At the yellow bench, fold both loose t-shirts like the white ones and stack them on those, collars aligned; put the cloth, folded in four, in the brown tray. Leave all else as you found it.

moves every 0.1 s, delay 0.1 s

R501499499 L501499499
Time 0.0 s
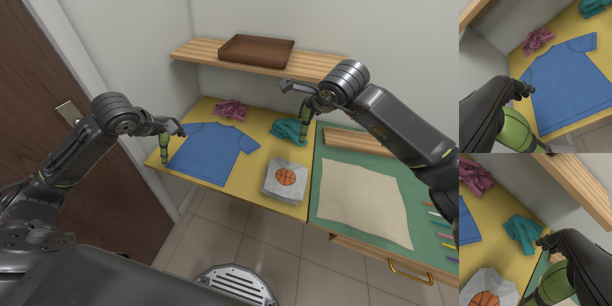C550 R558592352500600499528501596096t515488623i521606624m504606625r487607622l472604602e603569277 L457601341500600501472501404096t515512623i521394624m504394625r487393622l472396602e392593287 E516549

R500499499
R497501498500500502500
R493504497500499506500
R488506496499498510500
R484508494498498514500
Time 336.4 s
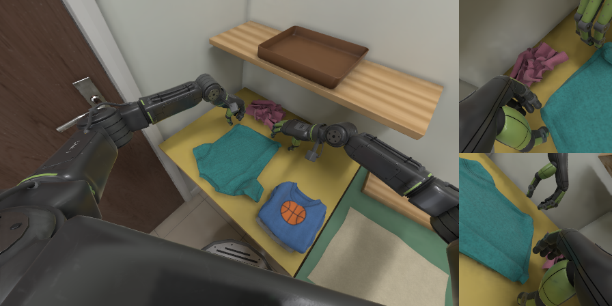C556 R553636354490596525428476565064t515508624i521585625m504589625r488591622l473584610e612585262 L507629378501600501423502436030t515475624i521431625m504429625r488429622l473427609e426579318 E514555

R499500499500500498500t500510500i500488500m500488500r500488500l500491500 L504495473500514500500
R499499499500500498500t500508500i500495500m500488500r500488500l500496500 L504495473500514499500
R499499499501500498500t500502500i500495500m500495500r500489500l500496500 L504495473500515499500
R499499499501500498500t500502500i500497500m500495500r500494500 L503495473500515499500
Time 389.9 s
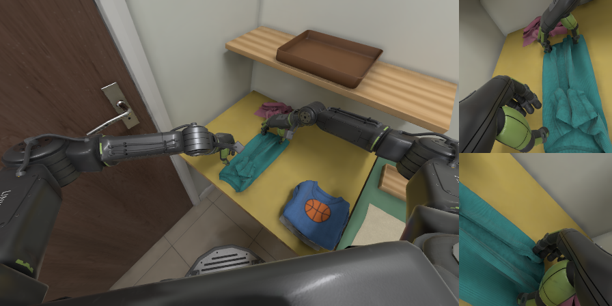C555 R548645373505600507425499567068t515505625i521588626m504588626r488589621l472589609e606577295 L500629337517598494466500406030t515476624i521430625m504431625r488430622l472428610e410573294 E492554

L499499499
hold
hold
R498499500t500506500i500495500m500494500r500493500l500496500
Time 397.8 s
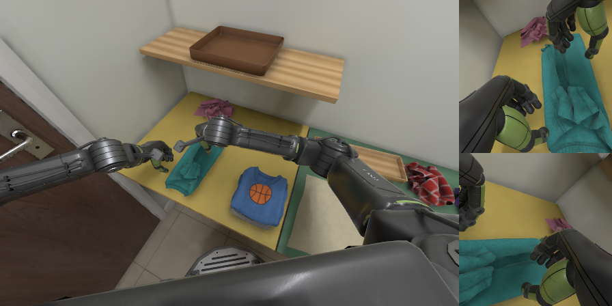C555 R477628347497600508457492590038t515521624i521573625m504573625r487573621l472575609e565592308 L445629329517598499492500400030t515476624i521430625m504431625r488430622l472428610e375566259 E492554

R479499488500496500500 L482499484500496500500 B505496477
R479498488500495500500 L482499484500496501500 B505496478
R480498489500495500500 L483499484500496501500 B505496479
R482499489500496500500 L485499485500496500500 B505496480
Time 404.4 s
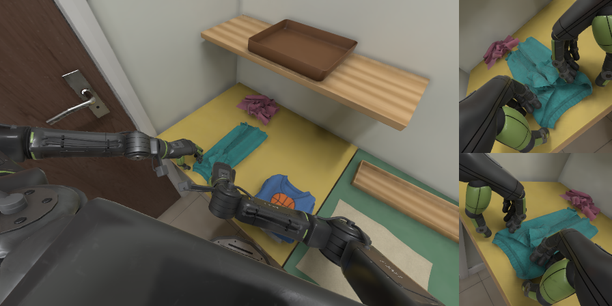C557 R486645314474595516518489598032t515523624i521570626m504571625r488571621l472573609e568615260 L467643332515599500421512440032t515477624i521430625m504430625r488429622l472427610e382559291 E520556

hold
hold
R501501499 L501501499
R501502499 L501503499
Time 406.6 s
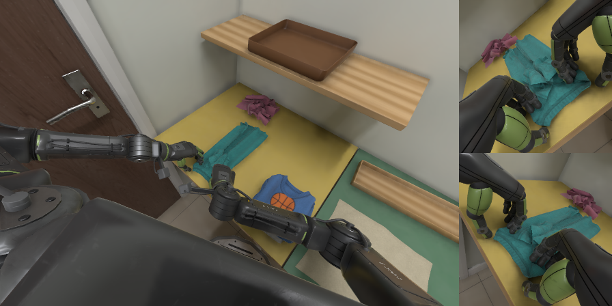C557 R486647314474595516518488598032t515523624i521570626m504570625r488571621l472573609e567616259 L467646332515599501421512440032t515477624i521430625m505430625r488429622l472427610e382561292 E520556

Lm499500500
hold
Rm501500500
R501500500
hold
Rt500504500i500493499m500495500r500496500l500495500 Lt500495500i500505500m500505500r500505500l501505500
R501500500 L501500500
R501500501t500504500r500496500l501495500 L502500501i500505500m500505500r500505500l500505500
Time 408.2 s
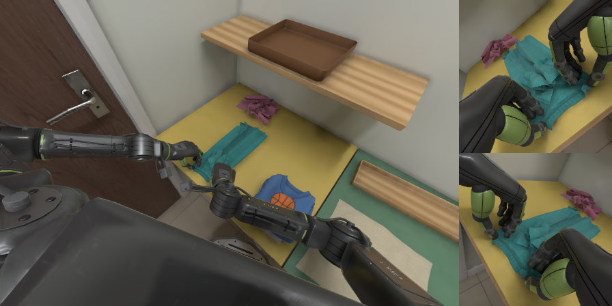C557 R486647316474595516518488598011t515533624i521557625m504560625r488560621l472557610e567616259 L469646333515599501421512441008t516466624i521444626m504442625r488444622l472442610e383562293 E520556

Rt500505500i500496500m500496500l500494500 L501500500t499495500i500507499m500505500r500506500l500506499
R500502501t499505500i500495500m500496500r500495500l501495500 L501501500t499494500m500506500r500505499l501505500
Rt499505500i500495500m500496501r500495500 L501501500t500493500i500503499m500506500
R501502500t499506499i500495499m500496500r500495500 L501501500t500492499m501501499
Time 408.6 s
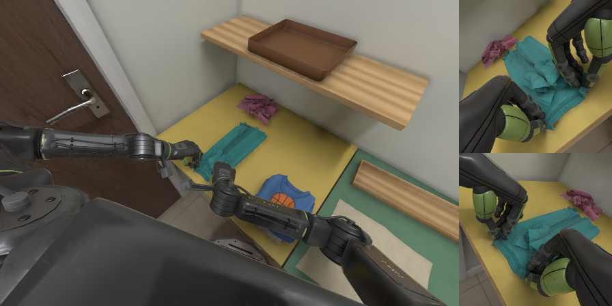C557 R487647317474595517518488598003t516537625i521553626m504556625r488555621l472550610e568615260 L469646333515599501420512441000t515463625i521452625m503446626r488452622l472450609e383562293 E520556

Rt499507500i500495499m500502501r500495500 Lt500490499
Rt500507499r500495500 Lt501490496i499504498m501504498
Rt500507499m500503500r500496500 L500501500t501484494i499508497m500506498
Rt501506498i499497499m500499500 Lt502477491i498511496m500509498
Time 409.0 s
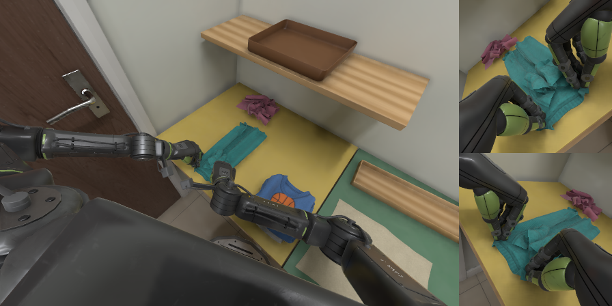C557 R487647317474595517518488598000t515540626i521550626m504555625r487550622l473549610e568615261 L469646333515599501421512441000t515460626i521451625m504447625r488453621l473451610e384562294 E520556

Rt501512495i499494497m500497499
Rt502518493i499490496m500495499r501498499
Rt502518492i499490496m500495498
Li501513495
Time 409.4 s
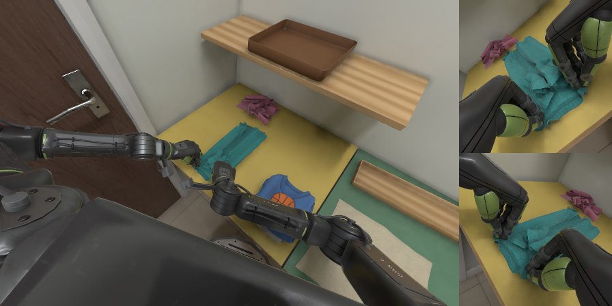C557 R487647317474595517518488598000t515544624i522550626m504555625r488547621l473549610e568615261 L469646333515599501420512441000t513457625i519450626m504452625r488453621l473451610e384562294 E520556

hold
hold
R502497500 L501496502
R504492502 L503490503
R505488503 L504487504
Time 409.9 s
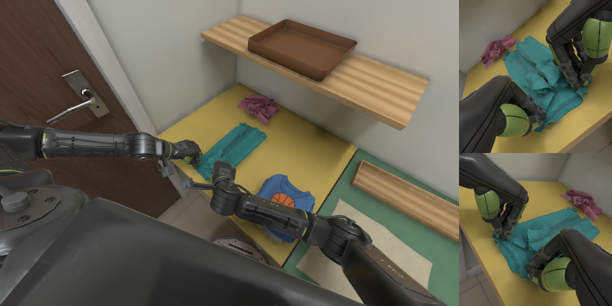C557 R487647317474595516518488598000t514544624i522550626m504555625r488546621l473549610e568615261 L470646333515599501421512441000t514456625i522451625m504452625r488453621l473451610e384562294 E520556

R504486503499500501500 L505486504499500500500
R504486503 L505486503
R504487503 L505485503500500501500
R504487502 L505486504
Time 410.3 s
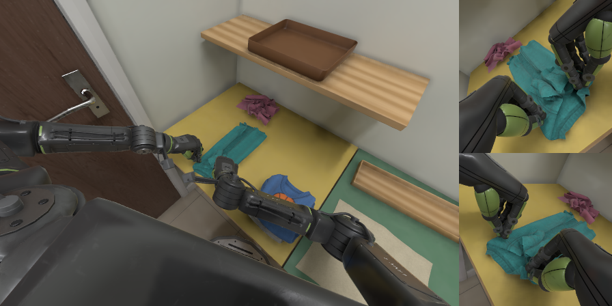C557 R489642319473595515518490598000t514544624i522551626m503555625r488546621l473549610e569613262 L471640335514599499421511440000t514456625i522451625m504452625r488453621l473451610e384560294 E520556

R504488502e502493507 L505487503t501500500i499499500m500498500r500496500l500496500
R503492501e502494506 L503492501
Re500498502 L501496500i499499500
Lt501498499
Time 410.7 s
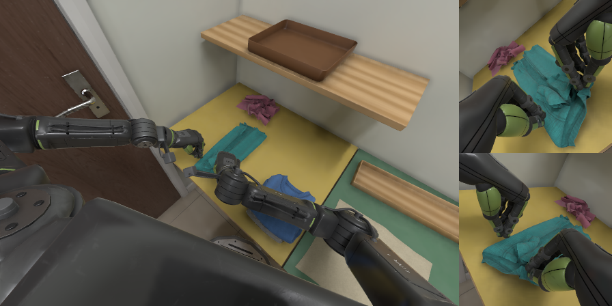C557 R490637320473595515518490598000t514544624i522551626m503555625r488546621l473549610e570611264 L473636337514599500420511440000t514459625i522451625m504451625r488450621l473449609e384559294 E520556

hold
hold
Lt502496499i500499500
hold
hold
Lt501496499i500498500
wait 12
Lt501497499i501497501
hold
hold
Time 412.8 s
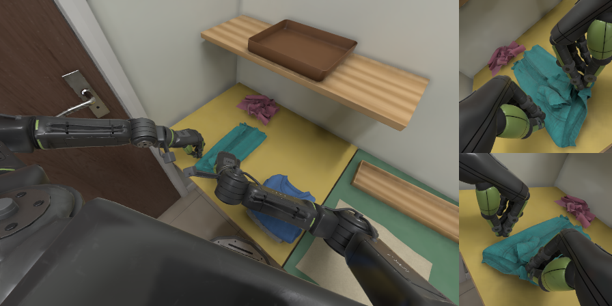C557 R490637320473595515518490598000t514544624i522551626m503555625r488546621l473549610e570611264 L473635337514599500420511440000t513460625i521451625m504450625r488449621l473447610e384559294 E520556

Lt501497499i500499500
hold
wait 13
L500501497500501500500t501497499i501495501
L499502495t501503499i501491502m500495500r499494501l499495500
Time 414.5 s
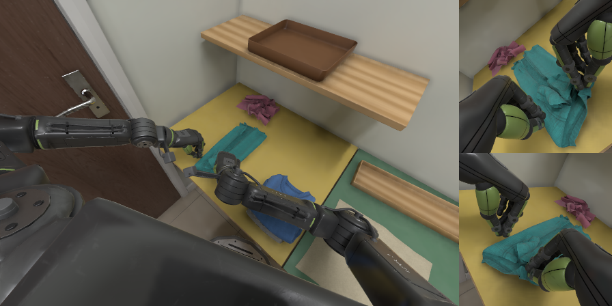C557 R490637320473595515518490598000t514544624i522551626m503555625r488546621l473549610e570611264 L473635337514599500420511441000t513460625i521451625m504450625r488449621l473447610e384559294 E520556

L498503495499501500500t501513500i502484502m500487501r500489501l498486501
L498503495499502500500t501519499i502477500m500483500r500478501l499480500
L498502495500502500500t500517500i499485499m500482500r500483500l501487500
L499502495i499488499r500489499l501493499
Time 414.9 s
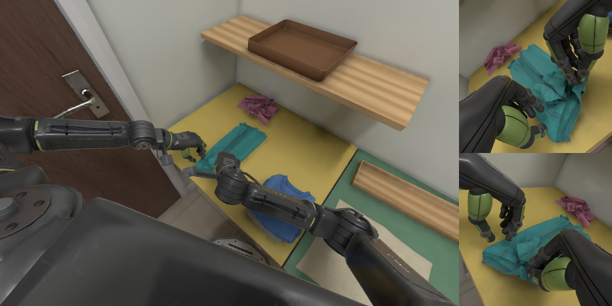C557 R490637320473595515518490598000t514544624i522551626m503555625r488546621l473549610e570611264 L471637335514599498419510442023t514473624i523434627m504436626r487433622l471431610e383559294 E520556

L499503494500501500500t500504500i499495499l501495499
L498503494500502500500
L498503494
L498503495499502500500t501500500i499500500
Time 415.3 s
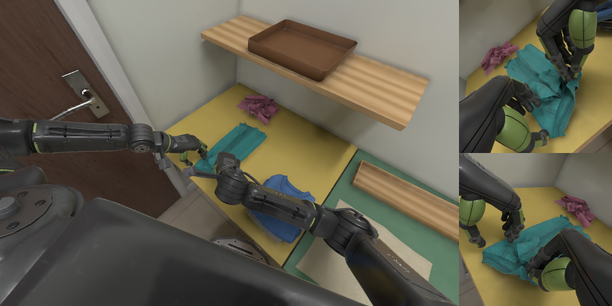C557 R490637320473595515518490598000t514544624i522551626m503555625r488546621l473549610e570611264 L470639333514599498418510444038t514480624i522427625m504427625r487427621l473425609e383559293 E520556

L499503495i499501500
L499503495500501499500
L499504496
L500505497
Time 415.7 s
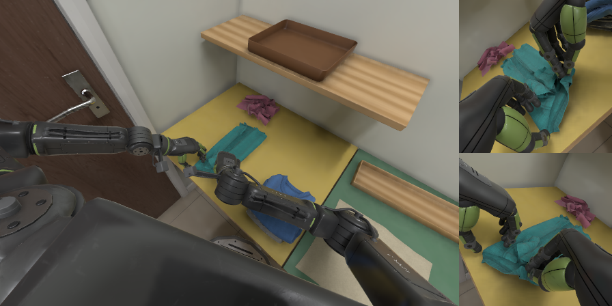C557 R490637320473595515518490598000t514544624i522551626m503555625r488546621l473549610e570611264 L470641331515599497417511446038t515480624i521427625m504427625r487427621l473425609e383559292 E520556

L501506498
L501506498
L501506498
L501505498
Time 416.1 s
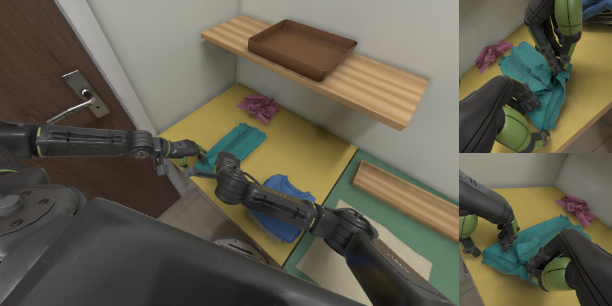C557 R490637320473595515518490598000t514544624i522551626m503555625r488546621l473549610e570611264 L470644330515599497417511446038t515480624i521427625m504427625r487427621l473425609e383560293 E520556

hold
hold
L501499499
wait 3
L500501499
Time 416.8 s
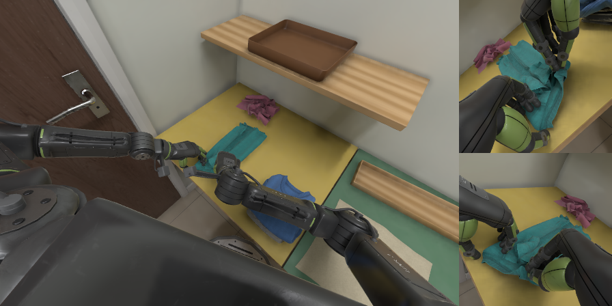C557 R490637320473595515518490598000t514544624i522551626m503555625r488546621l473549610e570611264 L470645330515599497417511446038t515480624i521427625m504427625r487427621l473425609e383561293 E520556

L500503499
hold
L501500499
hold
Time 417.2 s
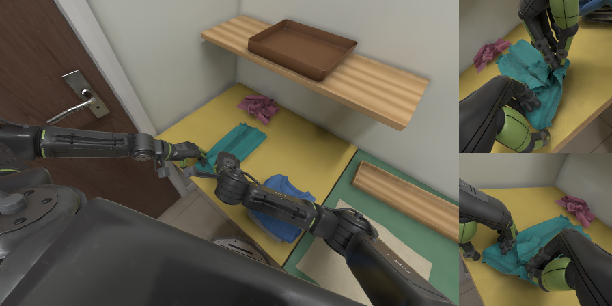C557 R490637320473595515518490598000t514544624i522551626m503555625r488546621l473549610e570611264 L470646330515599497417511446038t515480624i521427625m504427625r487427621l473425609e384561294 E520556

hold
L500500499
hold
L501500499
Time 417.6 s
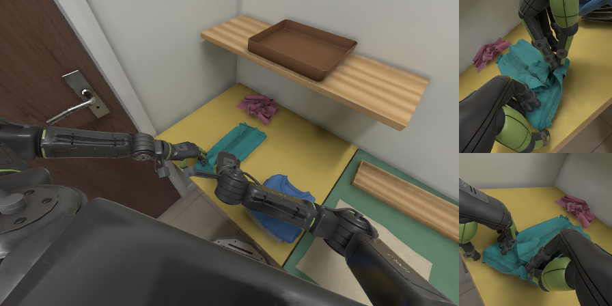C557 R490637320473595515518490598000t514544624i522551626m503555625r488546621l473549610e570611264 L469646330515599497417511446038t515480624i521427625m504427625r487427621l473425609e384561294 E520556

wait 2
L501501499
Lt500499500
Lm501500500
L500501499
hold
Lt500499501
Lt500495500i500504500m500505500r500505500l500505500
L501501499
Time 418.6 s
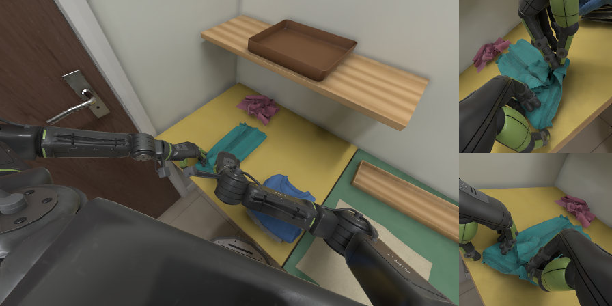C557 R490637320473595515518490598000t514544624i522551626m503555625r488546621l473549610e570611264 L470647331515599497417511446037t515479624i521427625m505427625r487427621l473425609e384561294 E520556

Lt500494500i500504500m499505500l500505500
L502501500t500495500i500504500m499505500r500505500l500505500
L502501500t500496500i500504500m500505500l500505500
Lt500495500i500504500m500505500r500505500l500505500
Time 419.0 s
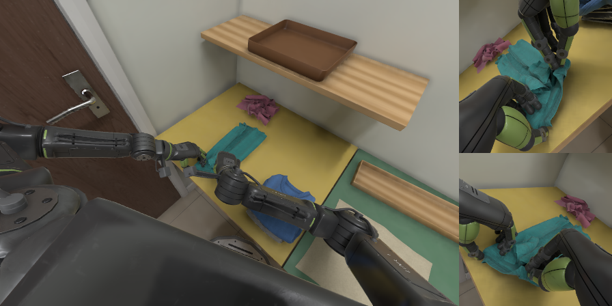C557 R490637320473595515518490598000t514544624i522551626m503555625r488546621l473549610e570611264 L470647331515599497417511446026t515474625i521433625m504433625r487433621l472432609e384561294 E520556

L501501499t500495500i500505500m500505500r500505500l500505500
L501501499t500495500m500505500r500505500l500505500
L501501499t500495500i500505500m500505500r500505500l500505500
L501501499t499495500i500505500m500505500r500505500l500505500
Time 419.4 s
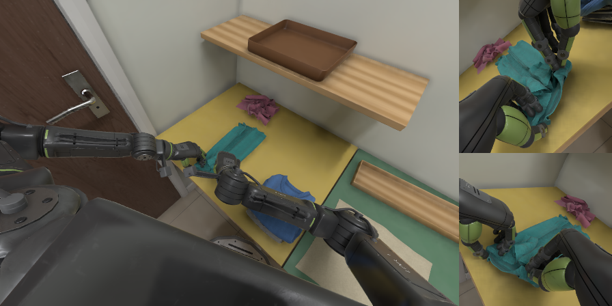C557 R490637320473595515518490598000t514544624i522551626m503555625r488546621l473549610e570611264 L470647331515599497417511446016t516469625i521438625m504437625r487439621l472438609e384562294 E520556

L501501499t499495500i500505500m500506500r500505500l500505500
Lt499494500i500505500m500506500r500505500l500505500
L501502499t500494500i500505500m500506500r500505500l500505500
L501502499t500494499i500506500m500501499r500505500l500505500
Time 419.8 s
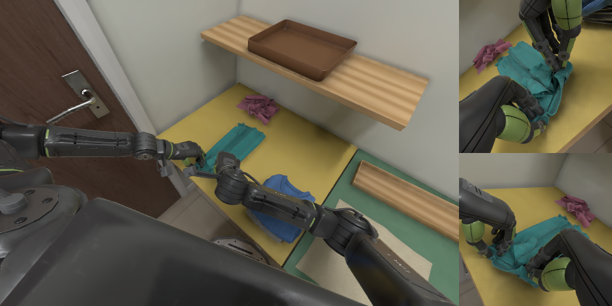C557 R490637320473595515518490598000t514544624i522551626m503555625r488546621l473549610e570611264 L471646331515599497417511446006t515464625i521444626m504442626r487445622l472444609e384562295 E520556

L500502499t499492499i500506499r500505500l501505500
L500502499t499492499i500507499r500505500l501505500
Lt499496499r500502500l501502500
Lt500490497i499506498m500503500
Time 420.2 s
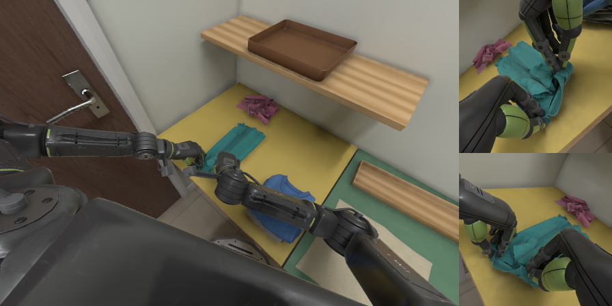C557 R490637320473595515518490598000t514544624i522551626m503555625r488546621l473549610e570611264 L471646332515599497417511446003t516462626i521447627m504442625r487451622l472450609e385562295 E520556

Lt501482493i499510496m500505499r500501500
Lt501477491i499511495m500506498
hold
Ll500501500
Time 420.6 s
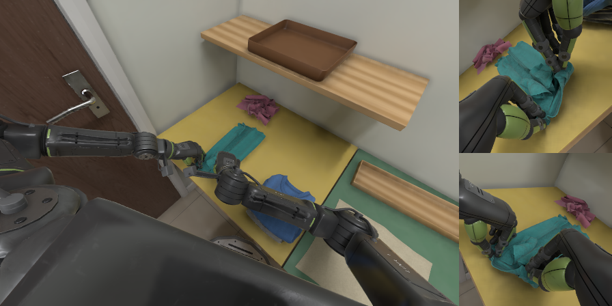C557 R490637320473595515518490598000t514544624i522551626m503555625r488546621l473549610e570611264 L471646332515599497417511446000t516462626i522449626m504445624r487452622l473450609e385562295 E520556

Lt501476491i498511496m501503499
hold
hold
Lm500503499
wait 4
R501499500 L502495502
R502499501 L503489505e501494503
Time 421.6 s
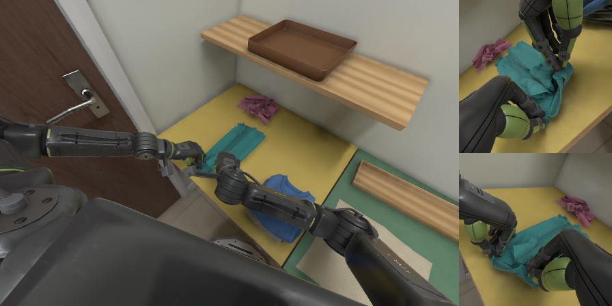C557 R490637320473595515518490598000t514544624i522551626m503555625r488546621l473549610e570611264 L471646332515599497417511446000t515462626i521448626m504446624r487452622l473451609e385562295 E520556

R502498501 L504486506e501493503
R502498501 L505485506
R502498500 L504486505500499500500
R502499500 L504485505
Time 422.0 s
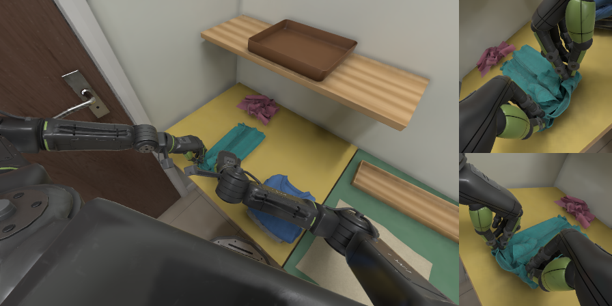C557 R490637321473595515518490598000t514544624i522551626m503555625r488546621l473549610e570611264 L473641334515599497417511446000t515461625i521448626m504446624r487452622l473451609e385560296 E520556

R502498500 L504485505
R502498500 L504486505
L503491503
R501499499
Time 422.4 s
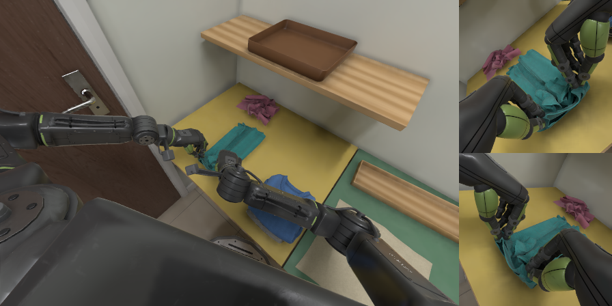C557 R491637321473595515518490598000t514544624i522551626m503555625r488546621l473549610e571611264 L474635337515599497417511445000t515461625i521448626m504446624r487452622l473451609e385558296 E520556

hold
hold
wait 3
R505494504500499500500 L505494504
R509488509 L510488508
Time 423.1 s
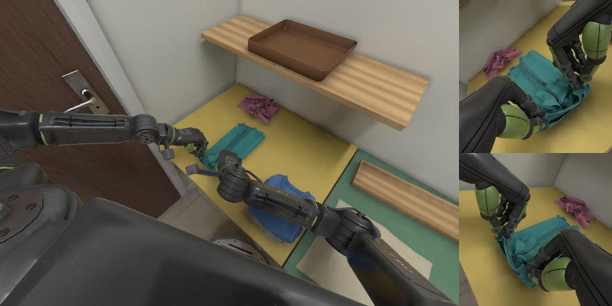C557 R491637321473595515518490598000t514544624i522551626m503555625r488546621l473549610e571611264 L474635337515599497417511445000t515461625i521448626m504446624r487452622l473451609e385558296 E520556

R511486510500499500500 L512486510
R511486510500498500500 L511486511
R511486510 L510486511
R511486510500499500500 L510486510
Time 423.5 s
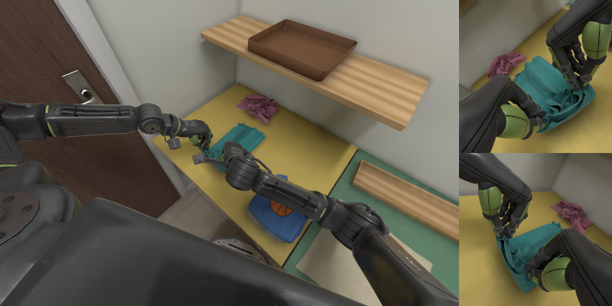C557 R496631326473595514516490598000t514544624i522551626m503555625r488546621l473549610e574608266 L479629342515599497417511445000t515461625i521448626m504446624r487452622l473451609e387558300 E520556

R510486510 L511486510500501500500
R511487511500499500500 L511487511499501500500
R512491512499498501500 L513490512
R514493513e510490505 L514494513499500501500
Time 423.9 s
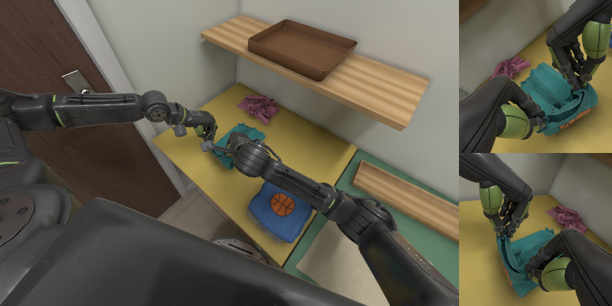C557 R501626331472595513514490599000t514544624i522551626m503555625r488546621l473549610e577605269 L484624347515599496417510446000t515461625i521448626m504446624r487452622l473451609e391558304 E520556

R514495513499499500500 L514495513499501501500e515497516
R514495514499498500500 L514494513499501501500
R514495514499498501500 L514494513499501501500
R514494514499499501500 L514495513499501501500
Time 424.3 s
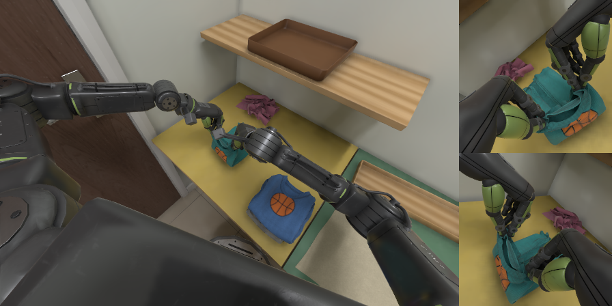C557 R506624338471595511512492599000t514544624i522551626m503555625r488546621l473549610e581601270 L490622353513599493416508447000t515461625i521448626m504446624r487452622l473451609e397557310 E520556

R513495513498499500500 L514495514499501501500
R514495513498498500500 L514495514499501501500
R514498513 L513499513499501502500
R513502513499499500500 L513502512
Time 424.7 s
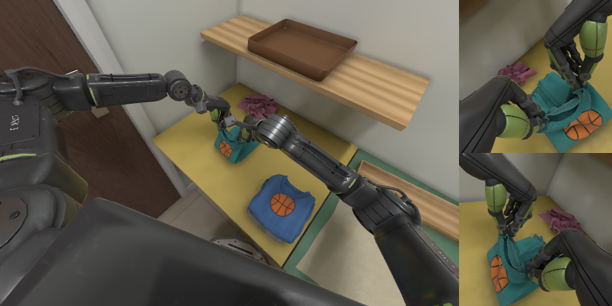C557 R512622344471595507509495599000t514544624i522551626m503555625r488546621l473549610e584597271 L495620360511599491415505448000t515461625i521448626m504446624r487452622l473451609e404557316 E520556

R512503512499498500500 L513503512499501501500
R513502512499498501500 L513502512499501501500
R513502513499498501500 L513502512499501501500
R513503513499498500500 L513503513499501501500
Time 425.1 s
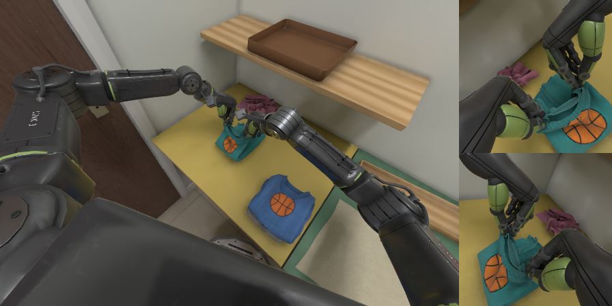C557 R518624350470595504507498600000t514544624i522551626m503555625r488546621l473549610e586596272 L501622366509599489414502449000t515461625i521448626m504446624r487452622l473451609e411558321 E520556

R513503512498498500500 L513503513499501501500
R512503512e502492504 L513503512499501501500
R512506512499499500500 L512506511499501501500
R512510512499499500500 L512509511
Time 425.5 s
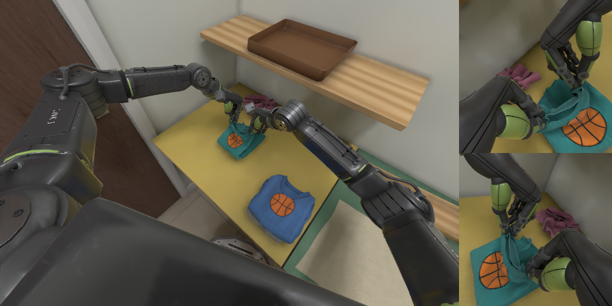C557 R523626356470595501504500600000t514544624i522551626m503555625r488546621l473549610e587593273 L506624372508599486413500451000t515461625i521448626m504446624r487452622l473451609e419561325 E520556

R512511512499499500500 L512511511500500501500
R511510511499499500500 L511511512500500502500
R511510511499499501500 L511511511499501502500
R511510511499499501500 L512510511
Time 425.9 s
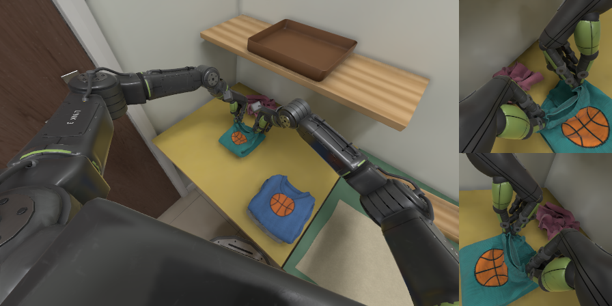C557 R528631361469595499502502600000t514544624i522551626m503555625r488546621l473549610e586592274 L511629377505599485413497451000t515461625i521448626m504446624r487452622l473451609e428564327 E520556

R510511510499500500500 L511511510500500501500
R509512508499500500500 L509512508500500501500
R509512507 L508512507500500501500e521506502
R507511506499500500500 L507511506500500501500
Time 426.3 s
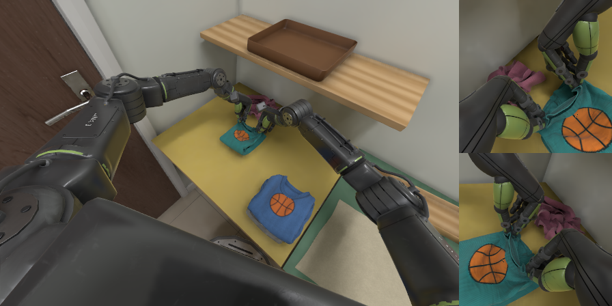C557 R532637366469595496502504600000t514544624i522551626m503555625r488546621l473549610e584592275 L515635382504599484412496452000t515461625i521448626m504446624r487452622l473451609e438568328 E520556

R505507503 L505506503
hold
L500498499
hold
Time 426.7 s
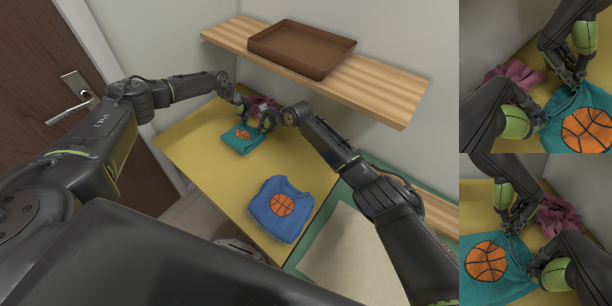C557 R534640367469595496502505600000t514544624i522551626m503555625r488546621l473549610e582592276 L517638383503599484412495452000t515461625i521448626m504446624r487452622l473451609e443570329 E520556

hold
hold
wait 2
R500501498502500500500 L499502498500500501500
R500505497503500500500 L498505498
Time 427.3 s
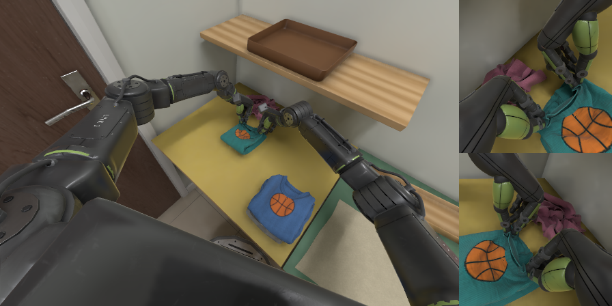C557 R534640367469595496502505600000t514544624i522551626m503555625r488546621l473549610e582592276 L517638383503599484413495452000t515461625i521448626m504446624r487452622l473451609e443570329 E520556

R501507497504500501500 L497506498
R501506497504500501500 L497506498500500501500
R500506497504500501500 L497507498
R500505497504500501500 L498506498
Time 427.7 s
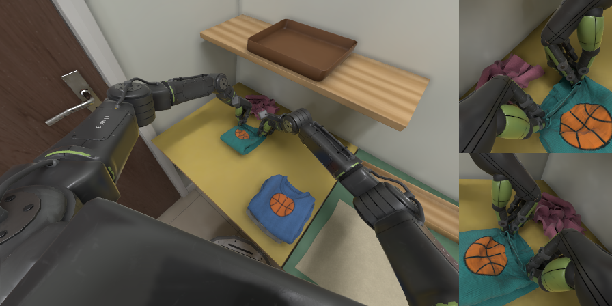C557 R534643367468595501502499600000t514544624i522551626m503555625r488546621l473549610e584595273 L516641383502599484413493452000t515461625i521448626m504446624r487452622l473451609e443571328 E520556

L498503498
R501500498
hold
hold
R500499499
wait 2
